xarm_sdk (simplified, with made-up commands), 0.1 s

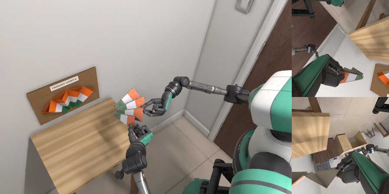R 541 -35 236, 73 67 9, -49 61 -62, 0, tips 14 40 124, 23 50 125, 6 50 125, -10 43 56, -22 42 51. L 536 80 247, 78 -63 -4, 52 60 61, 0, tips 16 -40 123, 21 -51 125, 6 -49 124, -10 -43 56, -22 -42 51. Base. Camera 292 558 1002, 26 -63 -73, -90 -44 6
right.set_servo_cartesian([541.1, -35.4, 236.1, -81.7, 51.1, -41.0])
right.set_gripper_position(0)
right.move_thumb(14.4, 39.7, 123.9)
right.move_index(23.3, 50.2, 125.2)
right.move_middle(5.8, 49.7, 125.0)
right.move_ring(-10.3, 42.8, 56.1)
right.move_little(-21.9, 41.6, 50.6)
left.set_servo_cartesian([536.0, 80.4, 246.8, 94.0, 52.3, 54.3])
left.set_gripper_position(0)
left.move_thumb(15.8, -40.3, 123.1)
left.move_index(21.1, -51.4, 125.2)
left.move_middle(5.5, -48.8, 124.3)
left.move_ring(-10.1, -43.3, 55.7)
left.move_little(-21.9, -41.8, 51.0)
base.move(0.0, 0.0, 0.0)

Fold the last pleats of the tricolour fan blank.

right.set_servo_cartesian([539.2, -33.0, 228.6, -75.1, 55.7, -36.7])
right.move_thumb(17.7, 72.2, 107.5)
right.move_index(18.9, 34.4, 116.7)
right.move_middle(3.9, 33.2, 114.7)
right.move_ring(-10.6, 42.2, 56.0)
right.move_little(-21.3, 40.8, 51.0)
left.set_servo_cartesian([531.7, 55.3, 248.2, 102.0, 57.0, 62.9])
left.move_thumb(17.8, -70.3, 107.1)
left.move_index(19.1, -34.4, 117.2)
left.move_middle(4.1, -32.7, 114.0)
left.move_ring(-10.2, -43.6, 55.5)
left.move_little(-21.2, -41.0, 51.8)
base.move(0.0, -0.1, 0.0)
